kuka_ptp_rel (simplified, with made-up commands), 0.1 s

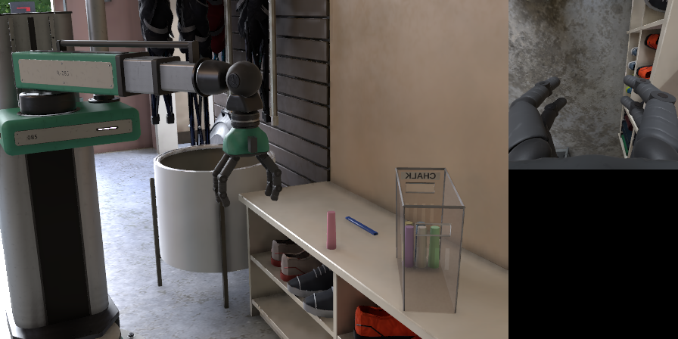R joints -28 84 84 0 -90 -54, 621 304 239, 0 -1 -100, 13 99 -1, 94, tips 18 -57 147, 18 53 147, -18 53 147, -18 -53 147. Torso joints 610. Camera 1801 -251 632, -87 42 -25, 44 90 -3

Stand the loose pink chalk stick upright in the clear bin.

PTP_REL {A1 -2.19, A2 0.7, A3 0.7, A4 -0.14, A5 -0.03, A6 3.73}
GRIP(78.1)
SET_thumb({thumb_x 0.0, thumb_y 2.4, thumb_z 0.2})
SET_index({index_x 0.0, index_y -2.4, index_z 0.2})
SET_middle({middle_x 0.0, middle_y -2.4, middle_z 0.2})
SET_ring({ring_x 0.0, ring_y 2.4, ring_z 0.1})
